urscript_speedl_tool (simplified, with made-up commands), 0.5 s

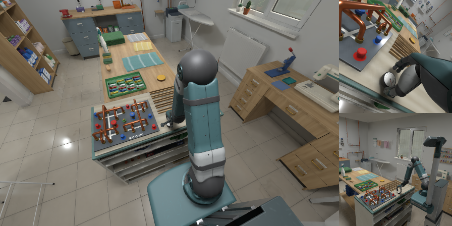R 3 734 506, 0 100 0, -24 0 97, 59, tips 15 10 124, 24 83 125, 6 84 125. Base. Head -21 51. Camera 792, 0 78 62, 100 0 0

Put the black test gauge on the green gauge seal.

speedl(in_tool([0.001, 0.000, 0.036, 0.00, 0.00, 0.00]), a=5)
rq_move(146)
set_thumb([0.000, 0.013, 0.000])
set_index([0.000, -0.016, 0.000])
set_middle([0.000, -0.013, 0.000])
set_base([0.000, 0.000, 0.000])
set_head([0.00, 0.00])
